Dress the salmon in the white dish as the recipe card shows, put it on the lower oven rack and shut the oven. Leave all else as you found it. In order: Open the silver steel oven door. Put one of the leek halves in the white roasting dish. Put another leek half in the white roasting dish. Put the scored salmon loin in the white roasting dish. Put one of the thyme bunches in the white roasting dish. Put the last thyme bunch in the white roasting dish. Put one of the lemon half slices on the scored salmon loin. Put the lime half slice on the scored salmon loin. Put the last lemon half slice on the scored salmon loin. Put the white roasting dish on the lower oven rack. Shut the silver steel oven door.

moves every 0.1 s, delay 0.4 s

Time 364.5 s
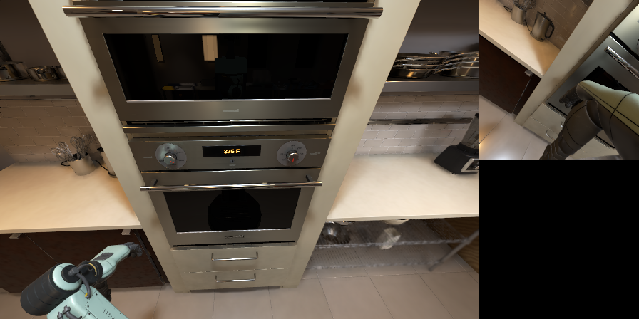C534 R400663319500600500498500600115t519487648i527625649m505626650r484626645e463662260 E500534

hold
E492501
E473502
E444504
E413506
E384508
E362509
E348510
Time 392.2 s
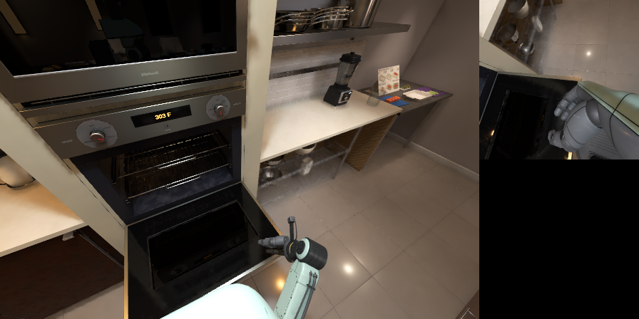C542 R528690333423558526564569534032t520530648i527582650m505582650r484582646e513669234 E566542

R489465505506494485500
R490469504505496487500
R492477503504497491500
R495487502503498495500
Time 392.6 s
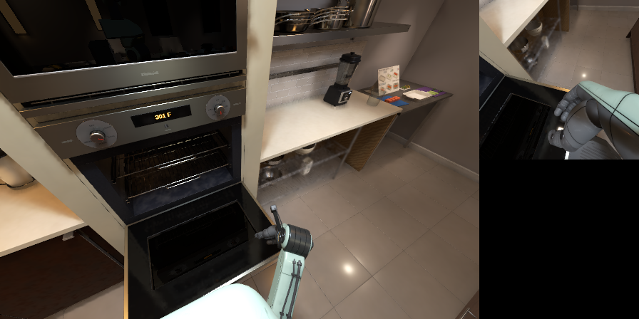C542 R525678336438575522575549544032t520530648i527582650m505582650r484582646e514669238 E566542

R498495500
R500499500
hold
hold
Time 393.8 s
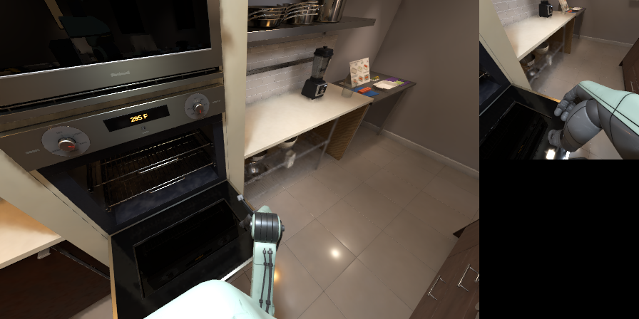C543 R504665339448584517571531563032t520530648i527582650m505582650r484582646e513668244 E557543

E381514
E410511
E446507
hold
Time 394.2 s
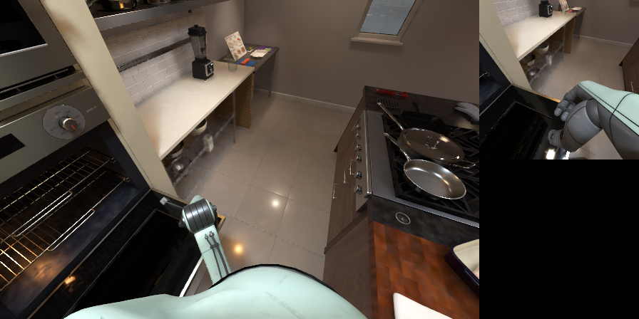C547 R442664323447584485523531592032t520530648i527582650m505582650r484582646e503667249 E523547

hold
hold
hold
hold
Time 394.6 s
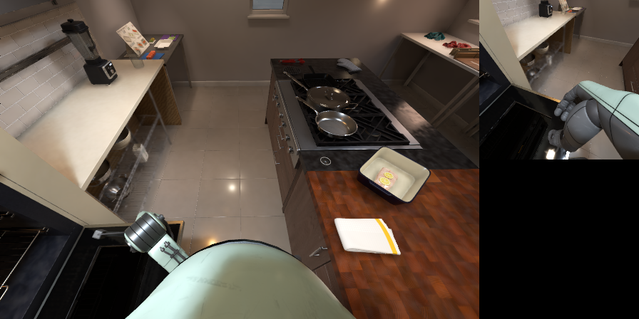C550 R413663295457584467488531594032t520530648i527582650m505582650r484582646e496666248 E501550

hold
hold
B502500500
B505500501
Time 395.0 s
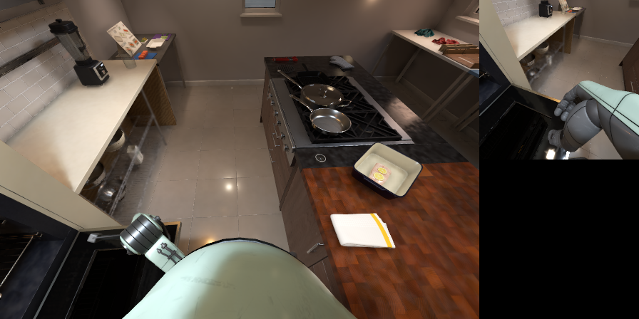C550 R411663294457584466486531594032t520530648i527582650m505582650r484582646e495666248 E500550

B510500501
B514500501
B518500502
B523500502
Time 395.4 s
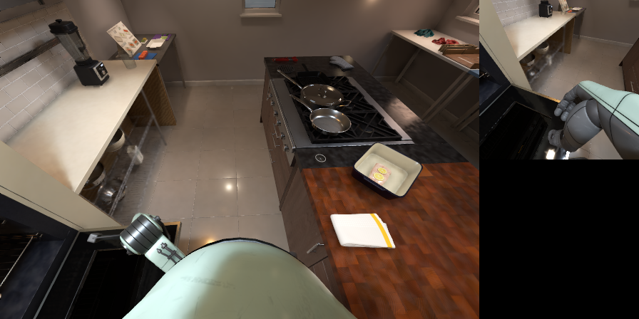C550 R411663294457584466486531594032t520530648i527582650m505582650r484582646e496666249 E500550

B527500503
B530500503
B534500503
B538500504
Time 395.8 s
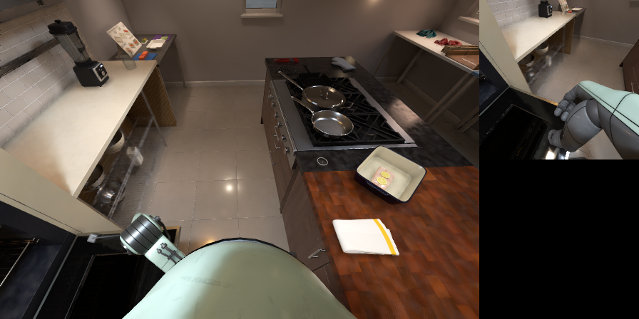C550 R411663294457584466486531594032t520530648i527582650m505582650r484582646e496666247 E500550

B541500504
B544500504
B548500505
B551500505
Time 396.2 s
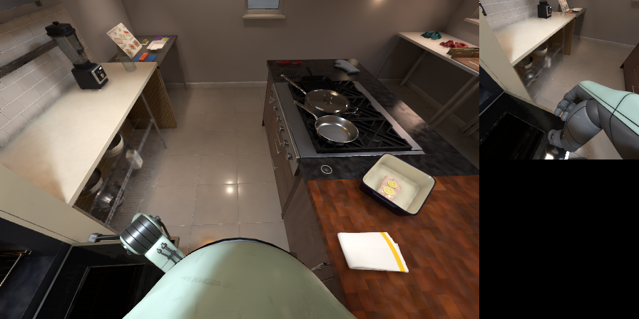C550 R411663294457584466486531594032t520530648i527582650m505582650r484582646e496666247 E500550

B553500505
B555500505
B558500506
B560501506
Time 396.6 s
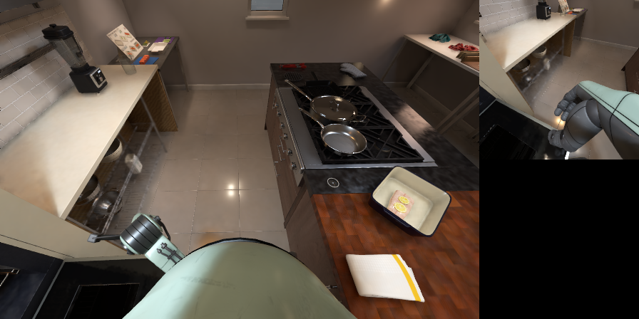C550 R411663294457584466486531594032t520530648i527582650m505582650r484582646e496666246 E500550

B561501506
B563500504
B564500504
B565500506
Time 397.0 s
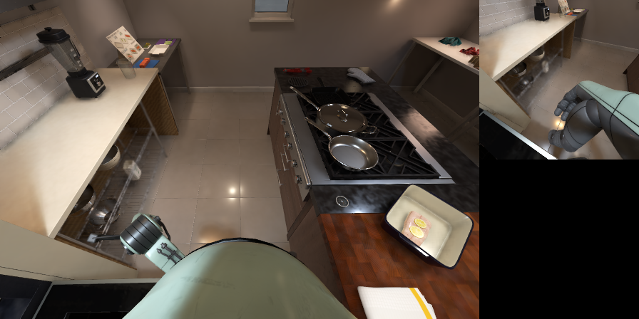C550 R411663294457584466486531594032t520530648i527582650m505582650r484582646e496666245 E500550

B566501506
B567501507
B566500505
B566500504
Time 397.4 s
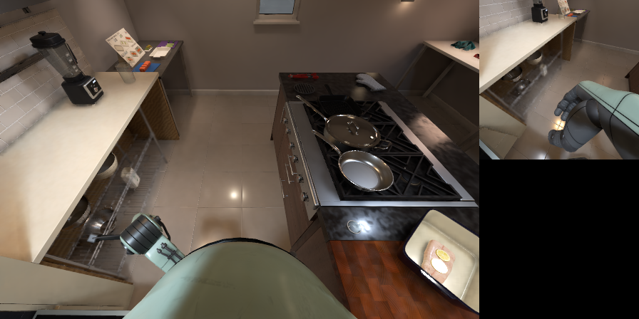C550 R411663294457584466486531594032t520530648i527582650m505582650r484582646e496666245 E500550

B566501506
B565501507
B564500504
B562500504
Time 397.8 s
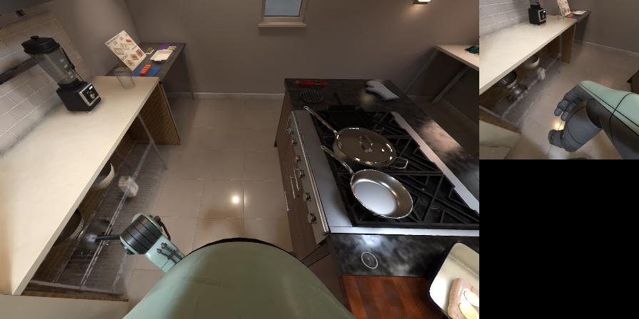C550 R412663294457584466486531594032t520530648i527582650m505582650r484582646e496666245 E500550

B561500506
B559501506
B558501506
B555500504
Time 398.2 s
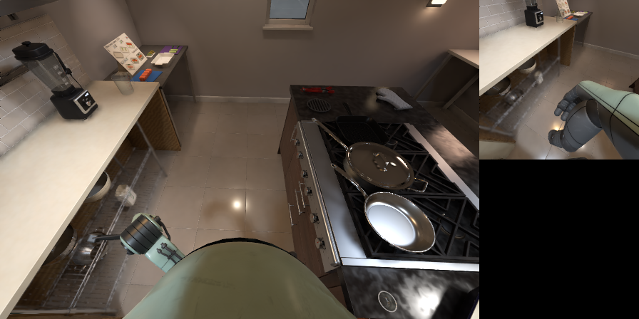C550 R412663294457584466486531594032t520530648i527582650m505582650r484582646e496666245 E500550

B552500503
B550500504
B547500505
B544500504
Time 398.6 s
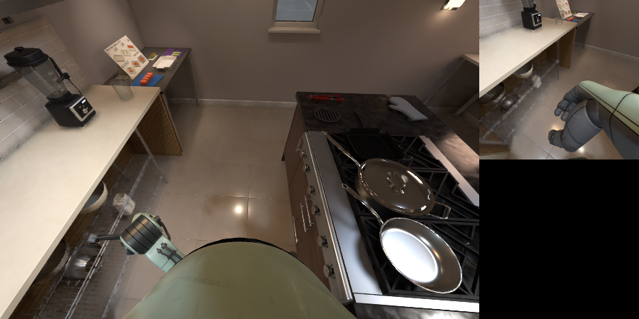C550 R411663294457584466486531594032t520530648i527582650m505582650r484582646e495666245 E500550

B541500504
B537500504
B533500503
B529500503
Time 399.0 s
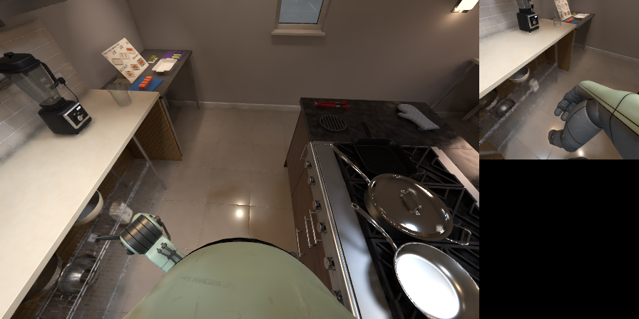C550 R411663294457584466486531594032t520530648i527582650m505582650r484582646e495666246 E500550

B526500503
B522500502
B518500501
B514500501
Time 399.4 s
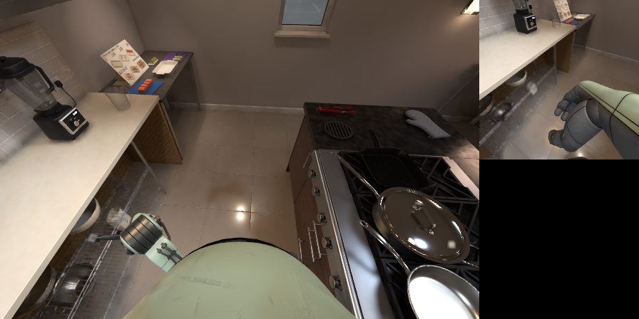C550 R411663293457584466486531594032t520530648i527582650m505582650r484582646e495666246 E500550

B509500501
B505500501
hold
B503500499
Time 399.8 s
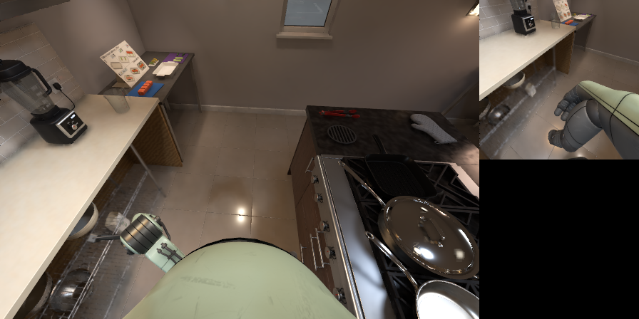C550 R411663293457584466486531594032t520530648i527582650m505582650r484582646e495666247 E500550

B507500499
B512500499
B516500499
B520500499
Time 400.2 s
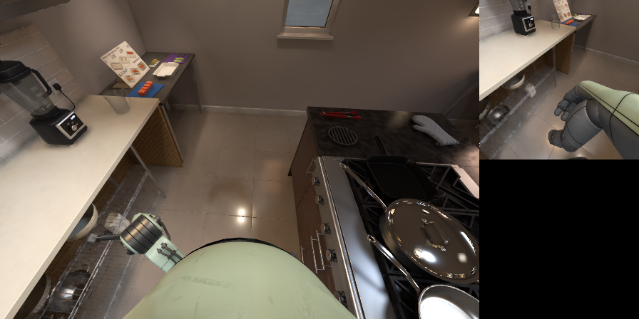C550 R411663294457584466486531594032t520530648i527582650m505582650r484582646e495666248 E500550

B524500499
B528500499
B531500499
B535500499
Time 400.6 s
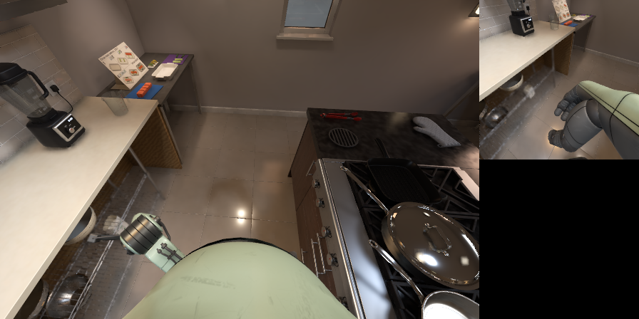C550 R411663294457584466486531594032t520530648i527582650m505582650r484582646e495666247 E500550

B539500498
B542500498
B545500498
B549500498
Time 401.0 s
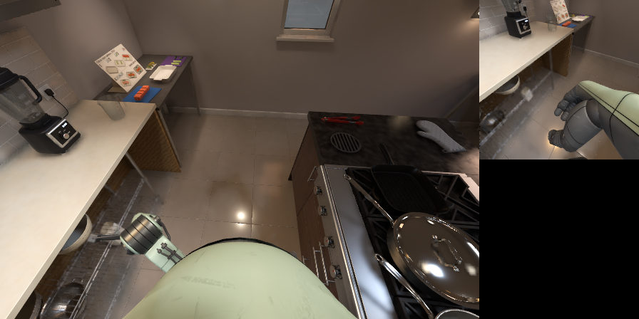C550 R411663294457584466486531594032t520530648i527582650m505582650r484582646e495666247 E500550

B551500498
B553500498
B556500498
B558500497
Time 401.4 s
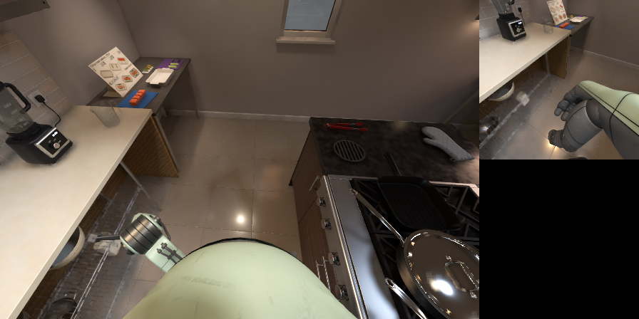C550 R411663294457584466486531594032t520530648i527582650m505582650r484582646e495666246 E500550

B560500497
B562500497
B563500497
B564500497
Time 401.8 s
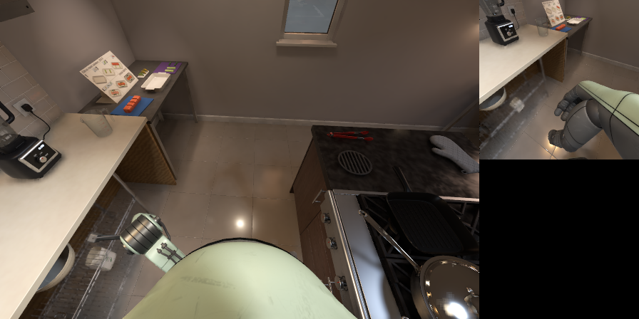C550 R411663294457584466486531594032t520530648i527582650m505582650r484582646e495666245 E500550

B565500497
B566500497
B567500497
B566500497
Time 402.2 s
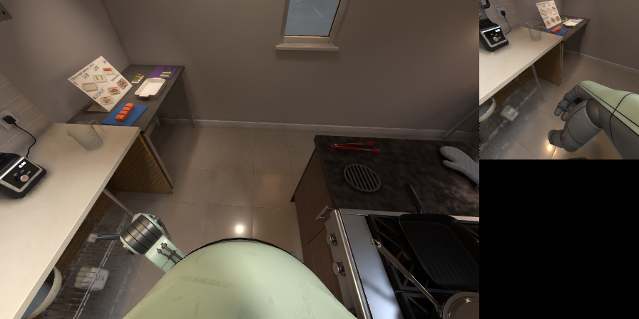C550 R411663294457584466486531594032t520530648i527582650m505582650r484582646e495666245 E500550

B566500497
B566500497
B566500497
B564500497
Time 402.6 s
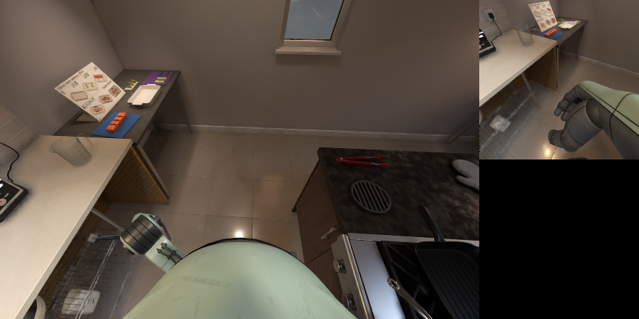C550 R411663294457584466486531594032t520530648i527582650m505582650r484582646e495666245 E500550

B563500497
B561500498
B559500498
B558500497
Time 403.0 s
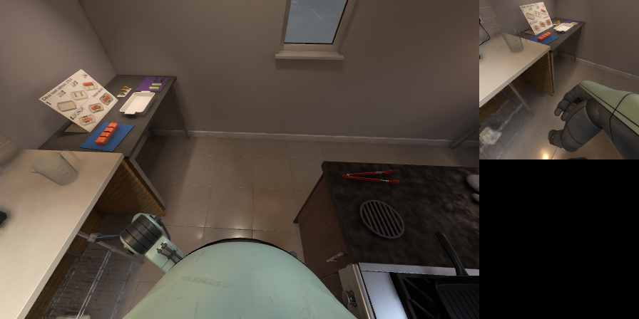C550 R411663294457584466486531594032t520530648i527582650m505582650r484582646e495666245 E500550

B556500497
B554500498
B551500498
B548500498
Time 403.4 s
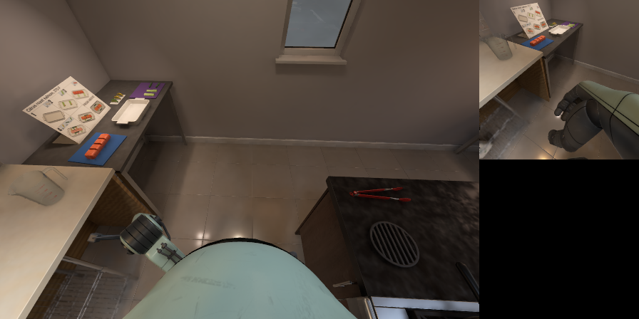C550 R411663294457584466486531594032t520530648i527582650m505582650r484582646e495666245 E500550

B545500498
B542500498
B538500498
B535500498
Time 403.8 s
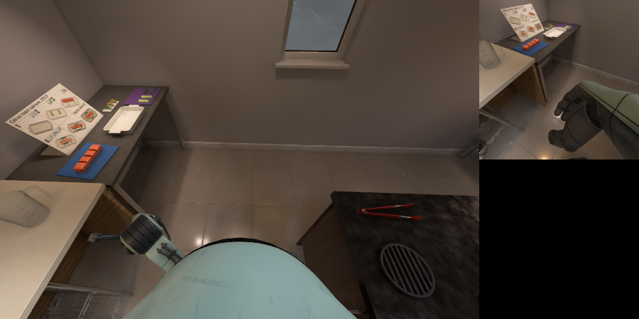C550 R411663293457584466486531594032t520530648i527582650m505582650r484582646e495666245 E500550

B531500499
B527500499
B524500499
B520500499
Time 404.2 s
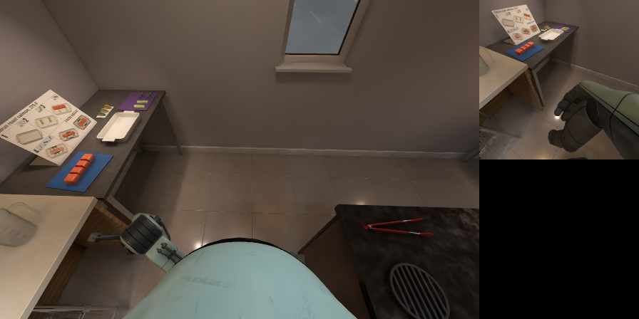C550 R411663293457584466486531594032t520530648i527582650m505582650r484582646e495666246 E500550

B516500500
B512500500
B507500500
B503500501
